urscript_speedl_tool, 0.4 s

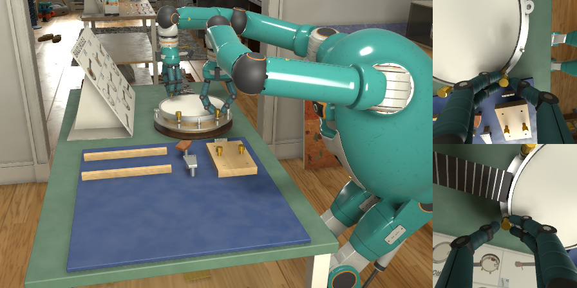R -150 479 1516, 0 100 -1, 48 -1 -88, 15, tips 0 -17 145, 12 15 146, -12 15 147. L 5 480 1340, 0 100 0, 100 0 -7, 15, tips 0 17 145, 12 -13 146, -12 -16 146. Base. Camera 568, 0 41 91, 100 0 0

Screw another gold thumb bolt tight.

speedl(in_tool([-0.002, 0.002, 0.000, -0.01, 0.00, -2.09]), a=5) # right
rq_move(219) # right
set_thumb([0.000, -0.002, 0.000]) # right
set_index([0.000, 0.002, 0.000]) # right
set_middle([0.000, 0.000, 0.000]) # right
speedl(in_tool([0.004, 0.000, 0.001, 0.00, 0.00, -2.08]), a=5) # left
rq_move(226) # left
set_thumb([0.000, 0.000, 0.000]) # left
set_index([0.000, 0.000, 0.000]) # left
set_middle([0.000, 0.000, 0.000]) # left
set_base([0.000, 0.000, 0.000])
